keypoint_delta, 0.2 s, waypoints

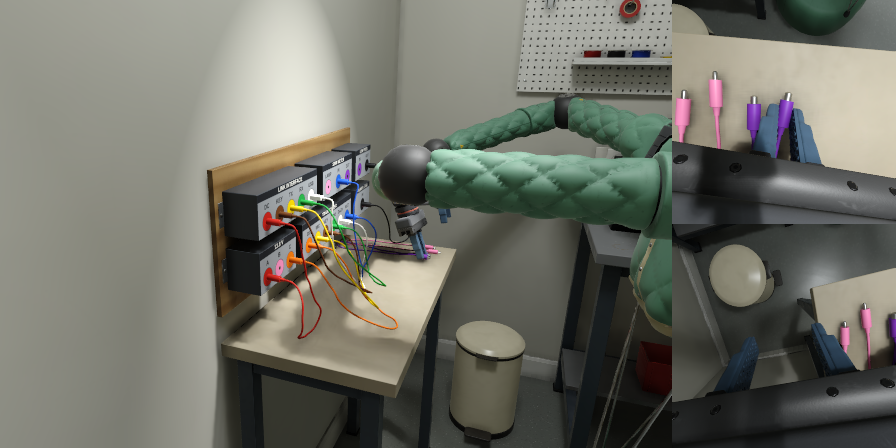R 357 453 1515, 21 97 -9, -36 -1 -93, 60. L 256 518 1349, 32 93 -19, -51 0 -86, 14. Base. Camera 1321, 0 30 95, 100 -1 0

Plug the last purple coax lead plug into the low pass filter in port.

R500515495 L488469469512504534496500510 B500500500
